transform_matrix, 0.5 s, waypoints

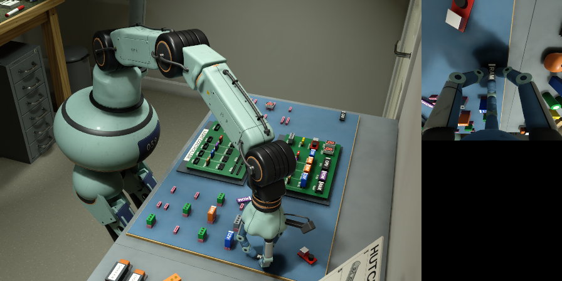R 530 -407 887, -1 0 -100, -50 -86 0, 16, tips 0 -16 147, 13 8 147, -15 8 147. Base. Camera 677 -1129 1684, -29 78 -56, 94 35 1
matrix: 0.863 -0.505 -0.006 0.530 -0.505 -0.863 0.004 -0.407 -0.007 0.000 -1.000 0.887; gripper: 0.016; thumb: 0.000 -0.016 0.147; index: 0.013 0.008 0.147; middle: -0.015 0.008 0.147
base: 0.000 0.000 0.000

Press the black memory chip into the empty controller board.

matrix: 0.890 -0.455 -0.006 0.526 -0.455 -0.891 0.004 -0.401 -0.007 -0.001 -1.000 0.900; gripper: 0.000; thumb: 0.000 -0.009 0.143; index: 0.005 0.003 0.142; middle: -0.006 0.004 0.142
